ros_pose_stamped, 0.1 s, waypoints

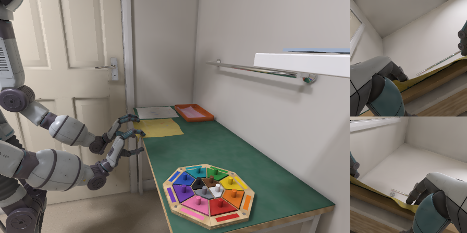R 540 -42 709, 98 19 -4, 4 0 100, 63, tips 21 16 153, 30 99 154, 6 100 154. L 562 152 709, 98 -20 -4, -4 1 -100, 64, tips 21 -15 153, 30 -100 155, 6 -99 154. Base. Camera 355 -900 1128, 37 87 -31, 92 -38 3
right_pose: {position: {x: 0.5397, y: -0.0418, z: 0.7091}, orientation: {x: 0.461, y: 0.553, z: 0.537, w: 0.439}}
right_gripper: {position: 0.0629}
right_thumb: {thumb_x: 0.0210, thumb_y: 0.0160, thumb_z: 0.1531}
right_index: {index_x: 0.0300, index_y: 0.0990, index_z: 0.1545}
right_middle: {middle_x: 0.0056, middle_y: 0.0998, middle_z: 0.1541}
left_pose: {position: {x: 0.5624, y: 0.1525, z: 0.7088}, orientation: {x: -0.457, y: 0.558, z: -0.536, w: 0.438}}
left_gripper: {position: 0.0636}
left_thumb: {thumb_x: 0.0211, thumb_y: -0.0155, thumb_z: 0.1531}
left_index: {index_x: 0.0296, index_y: -0.0995, index_z: 0.1549}
left_middle: {middle_x: 0.0059, middle_y: -0.0994, middle_z: 0.1544}
base: {forward: 0.0000, left: 0.0000, turn_left: 0.000}

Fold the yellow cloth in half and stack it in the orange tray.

right_pose: {position: {x: 0.5385, y: -0.0421, z: 0.7061}, orientation: {x: 0.462, y: 0.553, z: 0.534, w: 0.442}}
right_gripper: {position: 0.0492}
right_thumb: {thumb_x: 0.0211, thumb_y: 0.0162, thumb_z: 0.1532}
right_index: {index_x: 0.0300, index_y: 0.0944, index_z: 0.1541}
right_middle: {middle_x: 0.0057, middle_y: 0.0917, middle_z: 0.1518}
left_pose: {position: {x: 0.5597, y: 0.1536, z: 0.7053}, orientation: {x: -0.458, y: 0.558, z: -0.536, w: 0.438}}
left_gripper: {position: 0.0499}
left_thumb: {thumb_x: 0.0213, thumb_y: -0.0156, thumb_z: 0.1531}
left_index: {index_x: 0.0294, index_y: -0.0923, index_z: 0.1543}
left_middle: {middle_x: 0.0064, middle_y: -0.0929, middle_z: 0.1527}
base: {forward: 0.0004, left: -0.0006, turn_left: 0.000}
